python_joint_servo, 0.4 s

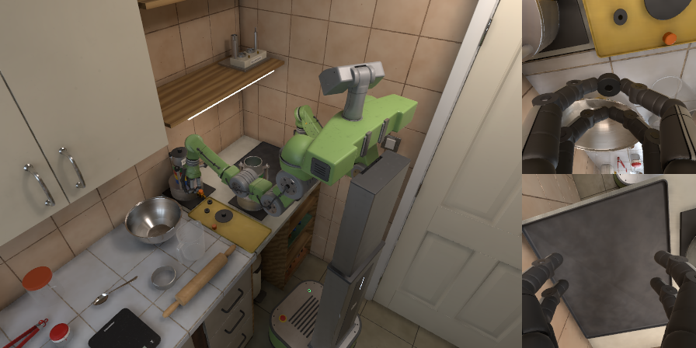R joints 15 -30 94 51 114 155 13, 444 -295 190, 0 0 -100, 8 100 -1, 105, tips 19 -61 146, 18 61 146, -18 61 147, -18 -61 147. L joints 5 27 46 35 116 134 119, 635 304 187, 2 24 -97, -100 4 -1, 20, tips 18 18 146, 18 -18 146, -18 -6 142, -18 6 142. Torso joints 835. Base. Camera -407 871 1221, 54 -55 -63, -71 -70 0
right.servo_j([0.259, -0.517, 1.638, 0.893, 1.983, 2.704, 0.234])
right.gripper.move(0.105)
right.move_thumb(0.019, -0.061, 0.146)
right.move_index(0.018, 0.061, 0.146)
right.move_middle(-0.018, 0.061, 0.147)
right.move_ring(-0.018, -0.061, 0.147)
left.servo_j([0.083, 0.479, 0.810, 0.607, 2.023, 2.339, 2.078])
left.gripper.move(0.020)
left.move_thumb(0.018, 0.018, 0.146)
left.move_index(0.018, -0.018, 0.146)
left.move_middle(-0.018, -0.006, 0.142)
left.move_ring(-0.018, 0.006, 0.142)
torso.move(0.835)
base.move(0.000, 0.000, 0.000)

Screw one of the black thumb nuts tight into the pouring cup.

right.servo_j([0.259, -0.518, 1.639, 0.894, 1.983, 2.704, 0.234])
right.gripper.move(0.106)
right.move_thumb(0.018, -0.061, 0.146)
right.move_index(0.018, 0.061, 0.147)
right.move_ring(-0.018, -0.062, 0.147)
left.servo_j([0.087, 0.497, 0.829, 0.583, 1.997, 2.370, 2.048])
left.gripper.move(0.005)
left.move_thumb(0.018, 0.007, 0.142)
left.move_index(0.018, -0.002, 0.140)
left.move_middle(-0.018, -0.003, 0.141)
left.move_ring(-0.018, 0.003, 0.141)
